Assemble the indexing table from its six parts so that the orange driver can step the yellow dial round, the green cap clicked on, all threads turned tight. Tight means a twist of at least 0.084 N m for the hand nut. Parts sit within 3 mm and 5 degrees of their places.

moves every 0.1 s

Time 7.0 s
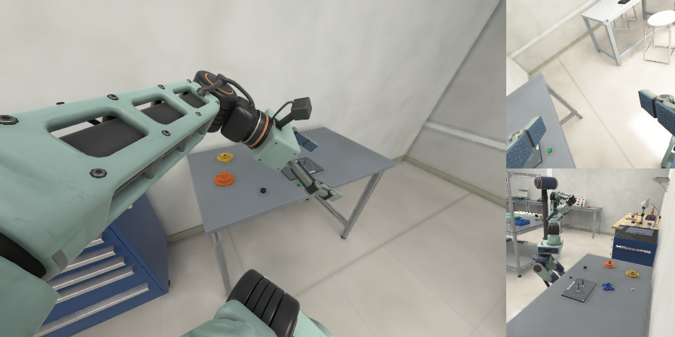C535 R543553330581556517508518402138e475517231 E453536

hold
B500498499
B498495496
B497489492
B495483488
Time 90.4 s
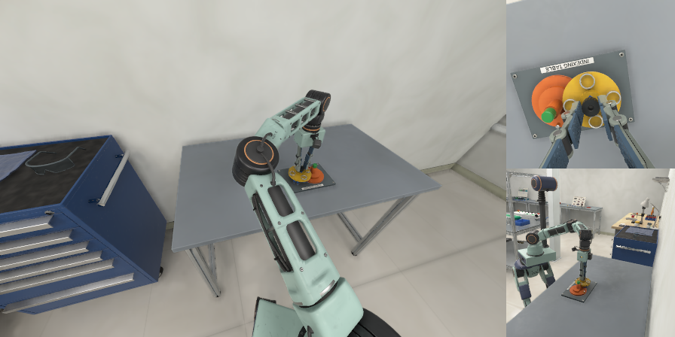C541 R556618395500600500403500478027e504556324 E515542

R497500502501554500500
R497500502501544500500
R498500502501532500500
R498500502501517500500
R498500502501506500500
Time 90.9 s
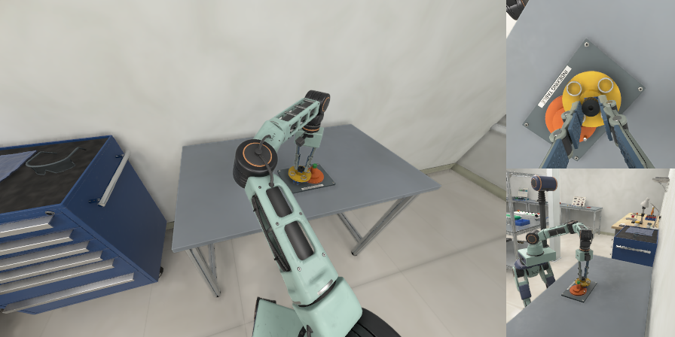C541 R556619395500600499407501537027e504558325 E515542

hold
hold
R500500500500500500500
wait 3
R499500501501487500510
R498500502501474500508
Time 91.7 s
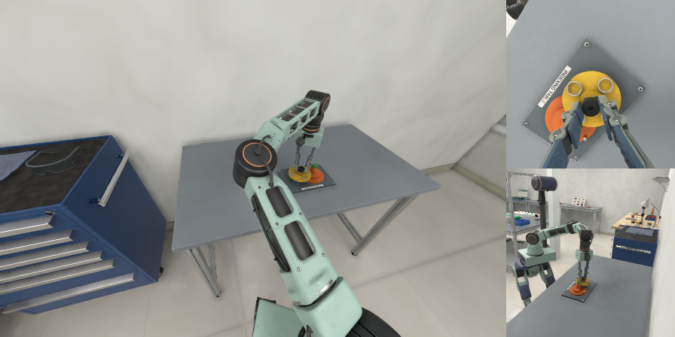C541 R556619395500600499407501536027e504558325 E515542

R498500501500460500500
R500501500499450500500
R501500500499446500500
R501499500499444500500e504488497
R500500500499444500500
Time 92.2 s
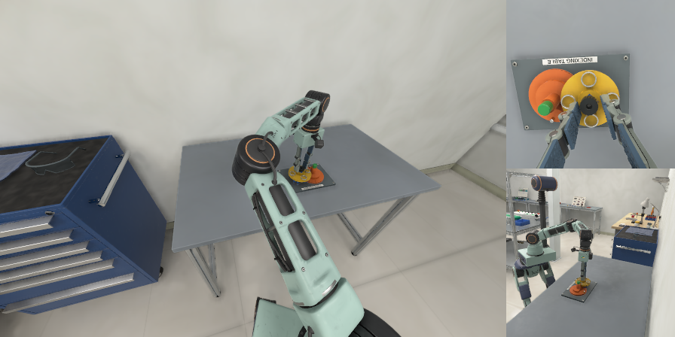C541 R555619395500600500416500445035e505554324 E515542

R500500500500444500500
R500500500500444500500
R500500500499444500500e505488496
R501500500499445500500
R500500500500444500500
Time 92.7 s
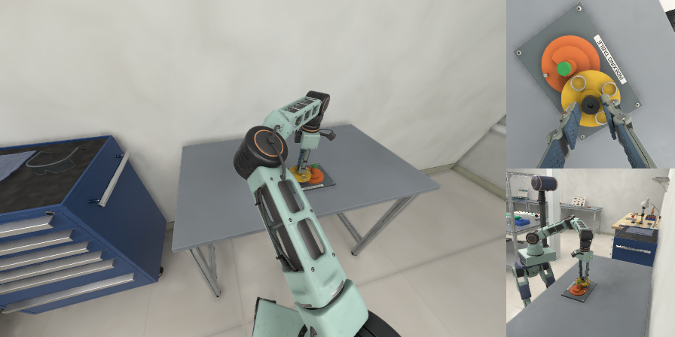C541 R555619395500600500505500400035e507548322 E515542

R500500500500445500500e505488495
R499499500500444500500
R501499500499445499500
R500500500499445499500e507488496
R500501501500445500500
